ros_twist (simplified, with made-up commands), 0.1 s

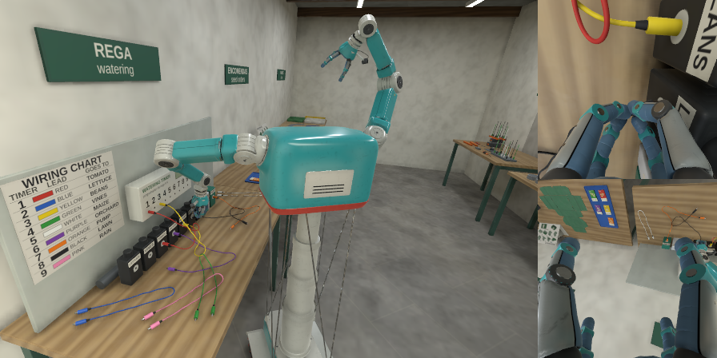R 287 -184 817, 57 28 -77, -26 95 15, 126, tips 0 -73 123, 72 0 123, 0 72 123, -72 0 123. L 339 463 69, 6 10 -99, -31 95 7, 6, tips 0 9 122, 3 0 120, 0 -10 121, -16 0 123. Base. Camera -936 465 777, 89 -26 -36, -26 -96 5

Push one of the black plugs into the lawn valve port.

right_twist: {linear: {x: -0.005, y: -0.001, z: 0.001}, angular: {x: 0.00, y: 0.00, z: 0.00}}
right_gripper: {position: 0.126}
right_thumb: {thumb_x: 0.000, thumb_y: 0.000, thumb_z: 0.000}
right_index: {index_x: 0.000, index_y: 0.000, index_z: 0.000}
right_middle: {middle_x: 0.000, middle_y: 0.000, middle_z: 0.000}
right_ring: {ring_x: 0.000, ring_y: 0.000, ring_z: 0.000}
left_twist: {linear: {x: 0.015, y: 0.027, z: 0.001}, angular: {x: -0.05, y: 0.02, z: 0.00}}
left_gripper: {position: 0.000}
left_thumb: {thumb_x: 0.000, thumb_y: -0.028, thumb_z: -0.026}
left_index: {index_x: -0.028, index_y: 0.000, index_z: -0.028}
left_middle: {middle_x: 0.000, middle_y: 0.028, middle_z: -0.028}
left_ring: {ring_x: 0.029, ring_y: 0.000, ring_z: -0.029}
cmd_vel: {linear: {x: 0.000, y: 0.000}, angular: {z: 0.00}}
